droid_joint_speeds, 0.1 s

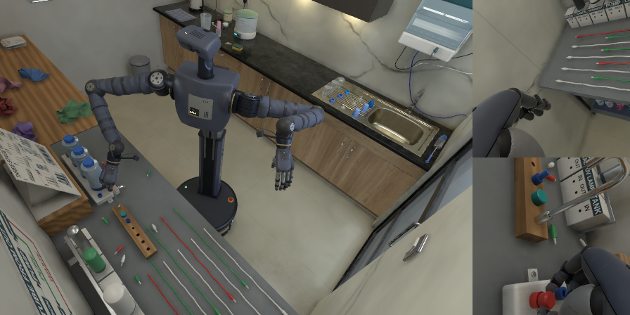R joints 56 74 -99 113 10 -42 57, 459 -368 900, 12 -32 -94, 94 34 0, 9, tips 14 31 124, 15 64 125, 7 45 63, -10 43 56, -22 41 51. L joints 106 107 -84 137 74 -83 49, 359 429 1210, 0 0 -100, -94 -34 0, 96, tips 15 12 123, 21 -106 124, 4 -106 125, -13 -107 122, -28 -104 102. Torso joints 827. Base. Camera 1097 354 2079, -67 -10 -74, -25 96 11

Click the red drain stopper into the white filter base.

[0.07, 0.08, 0.03, 0.11, 0.12, -0.05, -0.11, 0.87, 0.000, 0.000, 0.000, 0.000, 0.000, 0.000, 0.000, 0.000, 0.000, 0.000, 0.000, 0.000, 0.000, 0.000, 0.000, 0.00, 0.01, 0.00, 0.00, 0.00, 0.00, -0.01, 0.00, 0.000, 0.000, 0.000, 0.000, 0.000, 0.000, 0.000, 0.000, 0.000, 0.000, 0.000, 0.000, 0.000, 0.000, 0.000, 0.000, 0.000, 0.000, 0.00]
